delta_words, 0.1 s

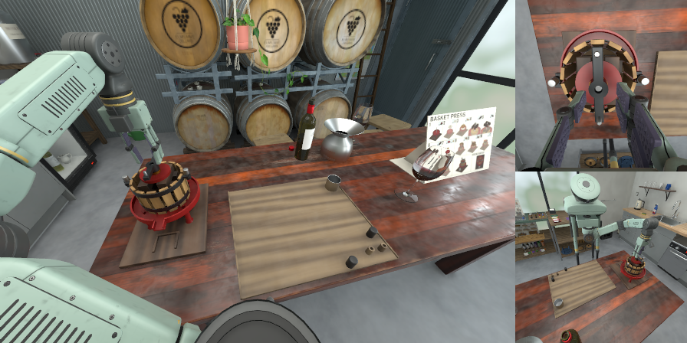R -317 286 410, 0 100 1, 99 0 17, 43. Base. Head 0 40. Camera 554, 0 64 77, 100 0 0

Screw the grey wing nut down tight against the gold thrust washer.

R left 4 down 18 away 5 tipnear 1 ccw 1 open 5 B500500500
